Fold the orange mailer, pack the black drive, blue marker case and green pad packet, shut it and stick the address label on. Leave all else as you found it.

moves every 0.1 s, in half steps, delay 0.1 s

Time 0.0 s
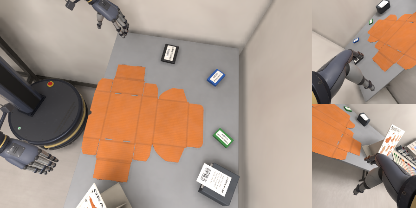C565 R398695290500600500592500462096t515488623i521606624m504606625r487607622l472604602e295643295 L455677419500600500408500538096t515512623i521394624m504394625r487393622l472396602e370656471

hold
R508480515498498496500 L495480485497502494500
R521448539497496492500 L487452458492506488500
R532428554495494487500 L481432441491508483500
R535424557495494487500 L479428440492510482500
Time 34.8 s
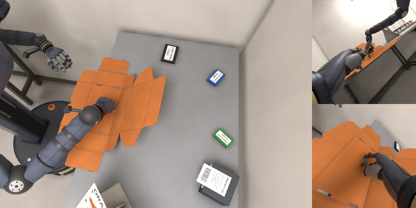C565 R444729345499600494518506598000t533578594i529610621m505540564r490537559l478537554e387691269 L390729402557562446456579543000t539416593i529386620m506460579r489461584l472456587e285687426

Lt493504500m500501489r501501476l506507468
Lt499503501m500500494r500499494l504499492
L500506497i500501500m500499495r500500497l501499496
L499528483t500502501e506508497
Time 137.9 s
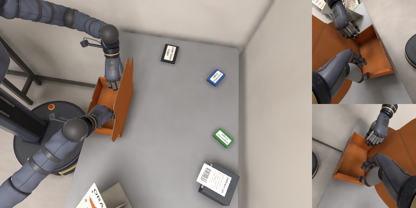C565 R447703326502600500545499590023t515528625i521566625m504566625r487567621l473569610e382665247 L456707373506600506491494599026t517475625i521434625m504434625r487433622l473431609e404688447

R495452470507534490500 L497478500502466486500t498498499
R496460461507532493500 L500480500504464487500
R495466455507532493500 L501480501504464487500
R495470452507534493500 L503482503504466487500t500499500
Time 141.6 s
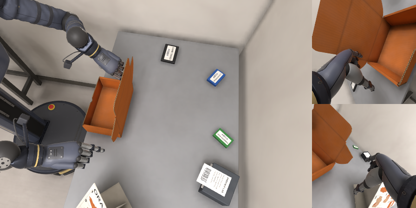C565 R444675287531595504594469511072t515488623i515605624m506544576r490539570l479539563e352656225 L459697378522594525425500566072t515513623i515395624m506456574r490460566l479461560e401691444

Rm500500499r500500498l500500498
Rr500500498l501500498
Rr500501499l501500499
Rr500501499
Rr500501499 Le492512488
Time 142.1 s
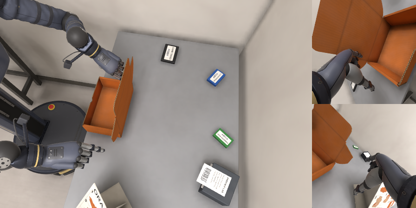C565 R444675287531595504594469511072t515487623i515606624m506544574r490540567l479539560e352656225 L459697378522594525425500566072t515513623i515395624m506456574r490460566l479461560e401691444

Le483528471
Le479536458
Le479532458
hold
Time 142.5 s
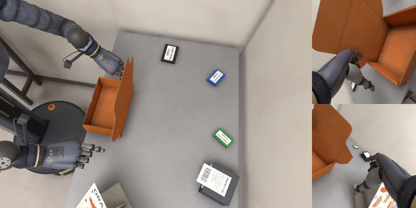C565 R444675287531595504594469511072t515487623i515606624m506544574r490540566l479539560e352656225 L459697378522594525425500566072t515513623i515395624m506456574r490460566l479461560e397698437

hold
hold
hold
hold
hold
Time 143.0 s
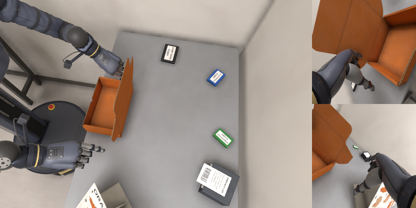C565 R444675287531595504594469511072t515487623i515606624m506544574r490540566l479539560e352656225 L459697378522594525425500566072t515513623i515395624m506456574r490460566l479461560e397698436

hold
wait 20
L499500507t500496501i500503501
L493502543499496499500
L488506581494494497500
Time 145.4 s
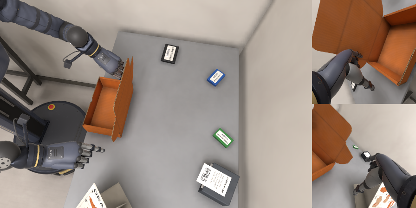C565 R444675287531595504594469511072t515487623i515606624m506544574r490540566l479539560e352656225 L459697382522594525424501565068t515510624i515397624m506456574r490460566l479461560e395698439

L494510595493492499500e443504570
L506512593494490500500
L524514580496488499500
L541518568499486499500
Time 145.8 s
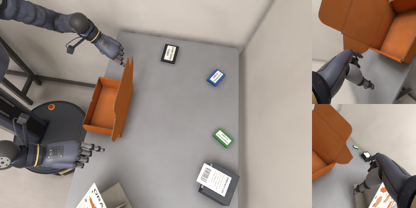C565 R444675287531595504594469512072t515487623i515606624m506544574r490540566l479539560e352656225 L460700401522595522420505559067t515509624i515398624m506456574r490460566l479461560e384698452

L558520561500486500500
L571520555500486500500
L584520548500484500500
L591520538501484501500
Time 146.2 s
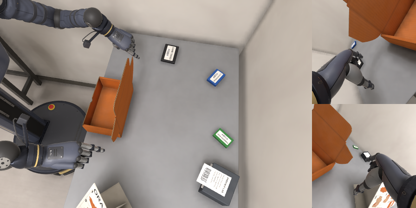C565 R444675287531595504594469511072t515487623i515606624m506544574r490540566l479539560e352656225 L475704414519595524413504550067t515509624i515398624m506456574r490460566l479461560e387696454

L595518530503484500500
L596516529503484500500
L596516526503486500500
L597514525503486500500
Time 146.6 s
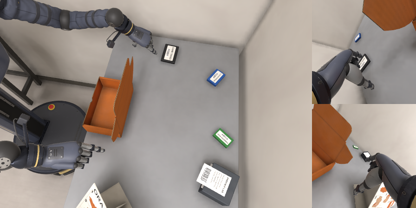C565 R444675287531595504594469511072t515487623i515606624m506544574r490540566l479539560e352656225 L495708421514595528408502540067t515509624i515398624m506456574r490460566l479461560e399691447

L597514525504486498500
L597512525504486498500
L594510527506486500500
L585508529506488500500
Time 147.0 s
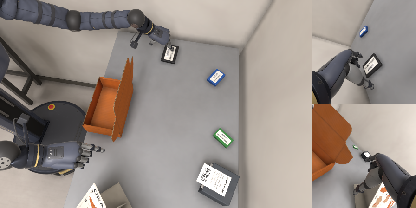C565 R444675287531595504594469511072t515487623i515606624m506544574r490540566l479539560e352656225 L516711428510594531404500529067t515509624i515398624m506456574r490460566l479461560e413683438

L553508519503492500500
L520512505
L504526498
L500538500
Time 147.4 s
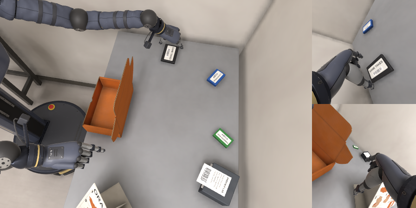C565 R444675287531595504594469511072t515487623i515606624m506544574r490540566l479539560e352656225 L523715430508594533403500526067t515509624i515398624m506456574r490460566l479461560e418678434

L500528500
hold
hold
L499498499
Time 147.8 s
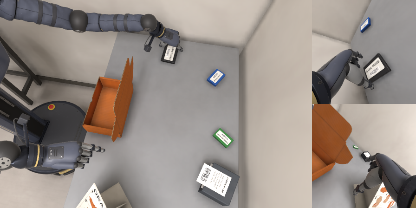C565 R444675287531595504594469511072t515487623i515606624m506544574r490540566l479539560e352656225 L523718430509594533403500526067t515509624i515398624m506456574r490460566l479461560e418679433

hold
hold
hold
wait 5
L499514501
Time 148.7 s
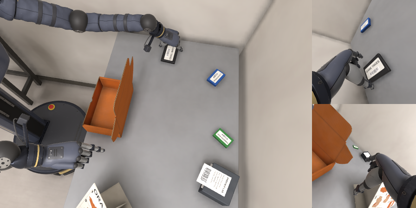C565 R444675287531595504594469511072t515487623i515606624m506544574r490540566l479539560e352656225 L523718430509594533403500526067t515509624i515398624m506456574r490460566l479461560e417679433

L499530501
L499536501
L500532500
L500528500
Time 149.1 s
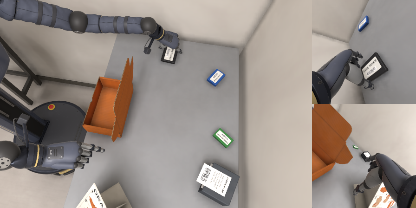C565 R444675287531595504594469511072t515487623i515606624m506544574r490540566l479539560e352656225 L523724430509594533403500526067t515509624i515398624m506456574r490460566l479461560e417680432

L499526499
L499516499
hold
hold
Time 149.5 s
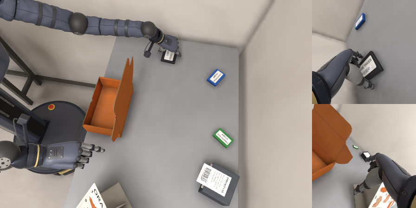C565 R444675287531595504594469511072t515487623i515606624m506544574r490540566l479539560e352656225 L523729430509594533403500526067t515509624i515398624m506456574r490460566l479461560e417681431

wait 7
Lt500499501i500501501
Lt500489501i500513501
Lt500487501i500515501
Lt500490500
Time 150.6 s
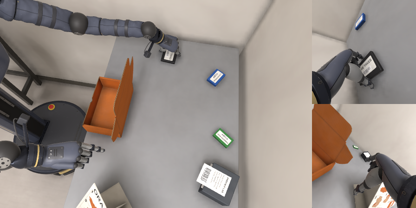C565 R444675287531595504594469511072t515487623i515606624m506544574r490540566l479539560e352656225 L523729430509594533403500526054t515502625i515409626m506456574r490460566l479461560e417681431

Lt500497500i500498500
L500500500t500500501i500507501m500500499r500500499l500500499
Lt500494501i501517500m500500497r500500497l501500497
Lt500484502i501522499
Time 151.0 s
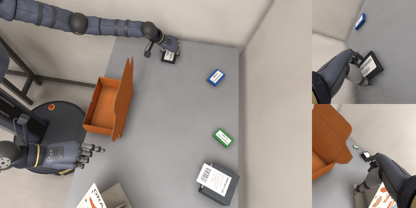C565 R444675287531595504594469511072t515487623i515606624m506544574r490540566l479539560e352656225 L523729430509594533403500526051t515501626i515413626m506456573r490460565l479461559e417681431

Lt501481502i501517499m500500497r500500497l501499497
Lt502478501i501517499m500500497r500500497l501500497
Lm500500497r500500497l500500498
Lm500500497r500500497l500500498
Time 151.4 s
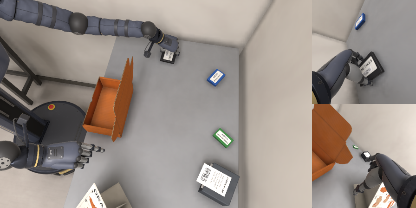C565 R444675287531595504594469511072t515487623i515606624m506544574r490540566l479539560e352656225 L523729430509594533403500526049t515499626i515414626m506456569r491460561l479461555e417681431

Lt501481500i501519498m500500497r500500497l500500498
hold
Lm500500497r500499498l500499498
hold
Lt500481501m501500497
Lm500499498r499499499l500499499
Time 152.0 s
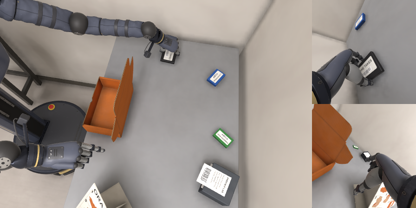C565 R444675287531595504594469511072t515487623i515606624m506544574r490540566l479539560e352656225 L523729430509594533403500526049t515499626i515414626m506456564r491459557l479459552e417681431

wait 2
Lr500499499
L500490500
L500472500
L500456500
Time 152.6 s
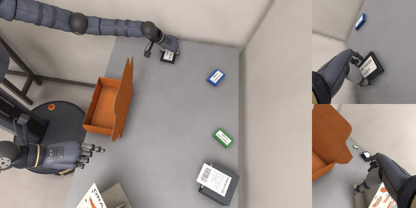C565 R444675287531595504594469511072t515487623i515606624m506544574r490540566l479539560e352656225 L523726430509594533403500526050t515499626i515414626m506455563r490458556l478459551e417681432

L500450500
L500460500
L500478500
hold
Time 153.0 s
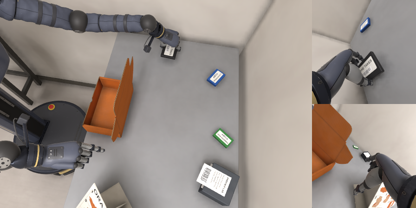C565 R444675287531595504594469511072t515487623i515606624m506544574r490540566l479539560e352656225 L523719430509594533403500526050t515499626i515414626m506455563r490458556l478459551e417679433

hold
L499500501
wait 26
Lt499481501r500499499
hold
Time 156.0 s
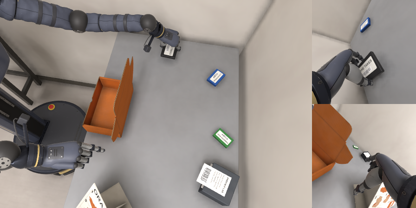C565 R444675287531595504594469511072t515487623i515606624m506544574r490540566l479539560e352656225 L523719430509594533403500526050t515499626i515414626m506455563r490458556l478459551e417679433

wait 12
Lt501481501
hold
hold
hold
hold
hold
L461488483497504497500
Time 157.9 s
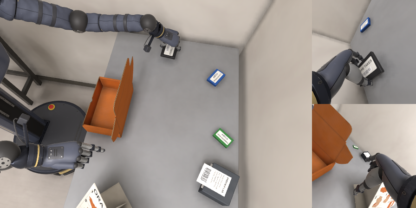C565 R444675287531595504594469511072t515487623i515606624m506544574r490540566l479539560e352656225 L523719430509594533403500526050t514500626i515414626m506455563r490457556l478459551e417679433

L421478468491508495500
L401476466490510496500
L400474470493508496500
L403478470494506497500
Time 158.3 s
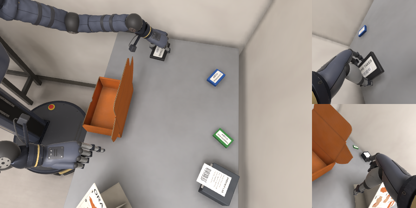C565 R444675287531595504594469512072t515487623i515606624m506544574r490540566l479539560e352656225 L504714423515595527405506532050t514500626i515414626m506455563r490457556l478459551e402691443

L404478468494504497500
L404476468494502497500
L404478466496502499500
L405476461499502499500
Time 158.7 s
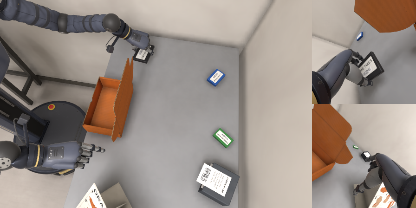C565 R444675287531595504594469511072t515487623i515606624m506544574r490540566l479539560e352656225 L484709415518596523406510534050t514500626i515414626m506455563r490457556l478459551e389698448

L409476454499500499500
L416478444t502481501i501518499
L423480436500498500500
L431480428503496500500
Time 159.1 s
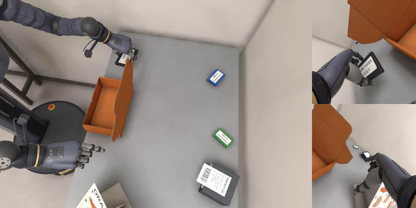C565 R444675287531595504594469511072t515487623i515606624m506544574r490540566l479539560e352656225 L465705404520595523407512534050t515500626i515414626m506455563r490457556l478459551e382702446

L439482419504494501500
L450484410504492504500
L461488404504492504500
L471492399504492504500
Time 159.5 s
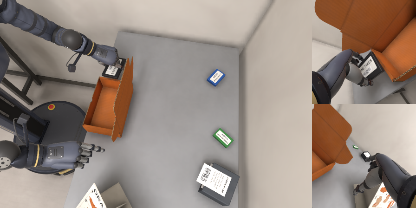C565 R444675287531595504594469511072t515487623i515606624m506544574r490540566l479539560e352656225 L454702385517595527405509529050t516500626i515414626m506455563r490457556l478459551e387706432

L476498399506492505500
L483502397505492507500
L489506397505492507500
L492512397505492507500
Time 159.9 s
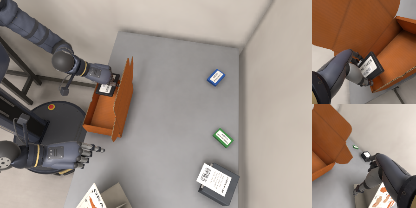C565 R444675287531595504594469511072t515487623i515606624m506544574r490540566l479539560e352656225 L451702363511594531403504523050t516500626i515414626m506455563r490457556l478459551e393705411

L493516404505492507500
L495510441t499481501
L498502482
L500498503499500501500
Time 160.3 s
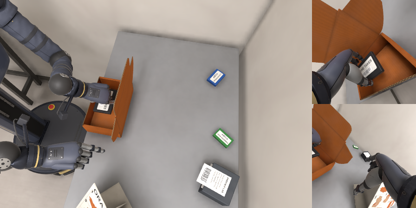C565 R444675287531595504594469511072t515487623i515606624m506544574r490540566l479539560e352656225 L450704349507594534402500520050t515499626i515414626m506455563r490457556l478459551e394703399

hold
hold
hold
hold
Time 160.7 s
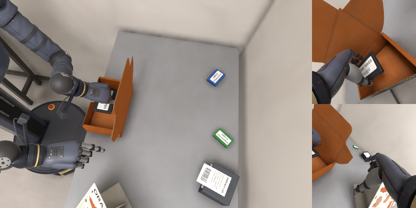C565 R444675287531595504594469511072t515487623i515606624m506544574r490540566l479539560e352656225 L450704350506594533402500520050t515499626i515414626m506455563r490457556l478459551e394703398

hold
hold
hold
hold
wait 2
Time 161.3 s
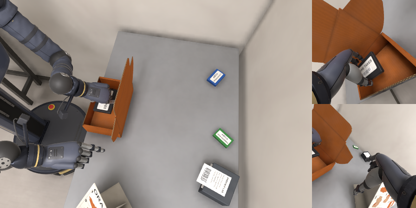C565 R444675287531595504594469511072t515487623i515606624m506544574r490540566l479539560e352656225 L450704350506594533402500520050t515499626i515414626m506455563r490457556l478459551e394703399

L506516500
L510534501
L507554501
L503566500
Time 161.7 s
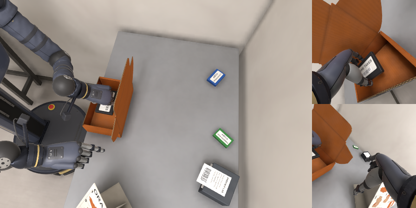C565 R444675287531595504594469511072t515487623i515606624m506544574r490540566l479539560e352656225 L451711350506594533402500520050t515499626i515414626m506455563r490457556l478459551e392705400

L500568500
L499564499
L497552500
L499538501
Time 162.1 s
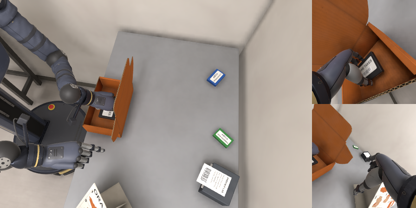C565 R444675287531595504594469511072t515487623i515606624m506544574r490540566l479539560e352656225 L451725350506594534402500520050t515499626i515414626m506455563r490457556l478459551e387708404

L500520500
L500506500
hold
hold
Lt501483501i502517499
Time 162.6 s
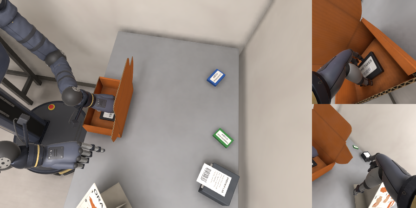C565 R444675287531595504594469511072t515487623i515606624m506544574r490540566l479539560e352656225 L451728350507594533402500520050t515499626i515414626m506455563r490457556l478459551e386708404

Lt500493501i500508500
Lt500501500i499500500
L500500500t500502500i500498500
Lt500502500i500497500
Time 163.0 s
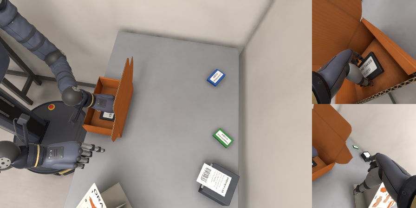C565 R444675287531595504594469511072t515487623i515606624m506544574r490540566l479539560e352656225 L451728350507594533402500520055t515503625i515411626m506455563r490457556l478459551e386708404

Lt500502500i500496500
Li500497500
Lt500501500i500497500m500500501r500500501l500500501
Lt500501500i500493500m500501505r500501504
Lm500502507r500503505l501502505
Lt500499499m500501507r500502506l500501503
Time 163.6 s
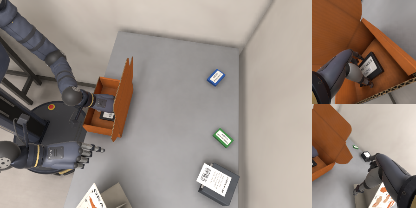C565 R444675287531595504594469511072t515487623i515606624m506544574r490540566l479539560e352656225 L451728350506594533402500520060t515505625i515404626m506456566r490458558l478459552e386708404

Lt500500499m500500506r500501503l501502504
Lr500500502l501502503e506498505
L500492500m500500503r500500502l501501503
L500482500
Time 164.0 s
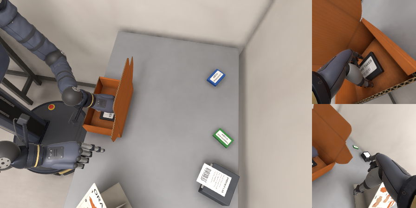C565 R444675287531595504594469511072t515487623i515606624m506544574r490540566l479539560e352656225 L451728350506594533402500520060t515504624i515402626m506457573r490460563l479462557e387708405

L500460500r500500502
L500438500r500500502l500500501
L500448500
L500478500
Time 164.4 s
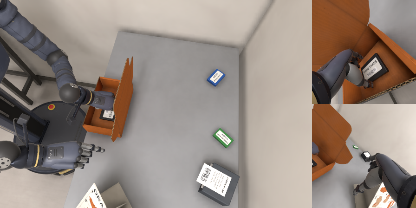C565 R444675287531595504594469511072t515487623i515606624m506544574r490540566l479539560e352656225 L451718349507594533402500520060t515505624i515402626m506457574r490460565l479461559e390706402

hold
hold
hold
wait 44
L499494501
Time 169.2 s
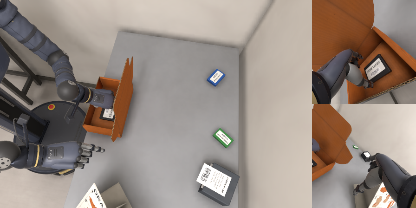C565 R444675287531595504594469511072t515487623i515606624m506544574r490540566l479539560e352656225 L451717350506594533402500520060t515505624i515402626m506457574r490460566l479461559e390706402

L499470501
L500446503499500499500
L496438507496502496500
L492442514491506495500
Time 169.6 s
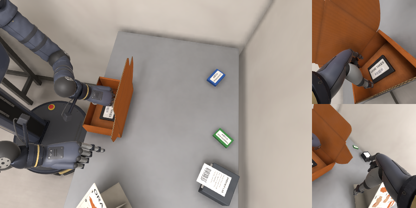C565 R444675287531595504594469511072t515487623i515606624m506544574r490540566l479539560e352656225 L450706350509595531402502521060t515505624i515402626m506457574r490460566l479461559e392704401

L494440533487510491500
L498438552483512489500
L505438568480514489500e505502568
L513438577478514488500e518490593
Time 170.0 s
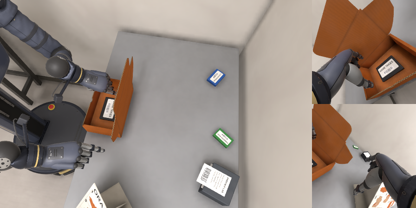C565 R444675287531595504594469511072t515487623i515606624m506544574r490540566l479539560e352656225 L451694360518597519405512528060t515505624i515402626m506457574r490460566l479461559e393705410

L516436580477514487500e514488594
L516434580477516487500
L514432576477516487500
L513428575477516487500
